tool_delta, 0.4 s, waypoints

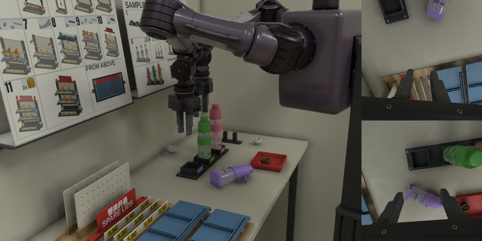R 66 371 1382, 0 100 0, 51 0 86, 64. L 3 391 1215, 0 100 1, 69 1 -73, 28. Base. Camera 632, -1 28 96, 100 3 0

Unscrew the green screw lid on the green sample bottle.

R506504503500499500500 L502494502499500500500 B568485436
